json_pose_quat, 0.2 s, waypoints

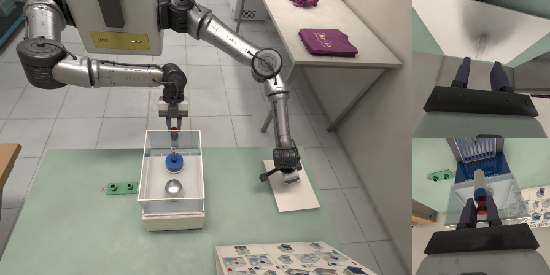R 420 209 278, 35 0 -94, 0 100 0, 22. L 527 676 96, -4 47 -88, -100 -6 1, 42. Base. Camera 894 244 877, -58 10 -81, 6 99 8
{"right": {"position": [0.420, 0.209, 0.278], "rotation": [0.177, 0.000, 0.984, 0.001], "gripper": 0.022}, "left": {"position": [0.527, 0.676, 0.096], "rotation": [0.165, -0.707, 0.664, 0.180], "gripper": 0.042}, "base": [0.000, 0.000, 0.000]}

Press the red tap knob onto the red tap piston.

{"right": {"position": [0.420, 0.208, 0.272], "rotation": [0.176, 0.000, 0.984, 0.001], "gripper": 0.000}, "left": {"position": [0.527, 0.677, 0.096]}}
